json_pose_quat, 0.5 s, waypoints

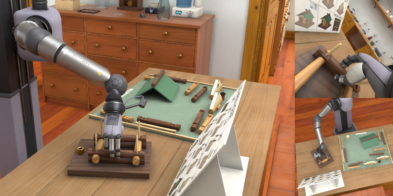R 513 -553 62, 1 -1 -100, 9 -100 1, 28, tips 13 19 105, 20 59 106, 5 59 105, -8 34 55. Base. Camera 761 -1505 643, -15 91 -38, 99 17 2
{"arm": {"position": [0.513, -0.553, 0.062], "rotation": [0.003, 0.999, 0.047, 0.004], "gripper": 0.028, "thumb": [0.013, 0.019, 0.105], "index": [0.020, 0.059, 0.106], "middle": [0.005, 0.059, 0.105], "ring": [-0.008, 0.034, 0.055]}, "base": [0.000, 0.000, 0.000]}

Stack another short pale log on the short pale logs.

{"arm": {"position": [0.509, -0.530, 0.138], "rotation": [0.000, 0.990, 0.140, 0.001], "gripper": 0.027, "thumb": [0.012, 0.019, 0.105], "index": [0.020, 0.060, 0.106]}}
